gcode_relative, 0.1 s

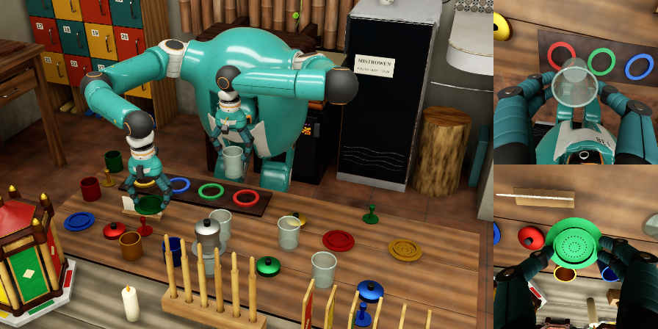R 579 -96 876, 0 0 -100, -15 99 0, 63, tips 0 -40 145, 12 40 147, -12 39 147. L 361 67 927, 0 1 -100, 7 -100 -1, 53, tips 0 35 145, 12 -35 147, -12 -34 147. Base. Camera 1580 525 1723, -80 -27 -54, -31 95 -2

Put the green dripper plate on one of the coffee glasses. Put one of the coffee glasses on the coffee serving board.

T1 G91 G1 X3.6 Y-7.3 Z-0.2 A0.0 B0.0 C0.0 S48.2
T2 G91 G1 X-0.5 Y-16.3 Z-12.1 A0.0 B0.2 C0.6 S37.6
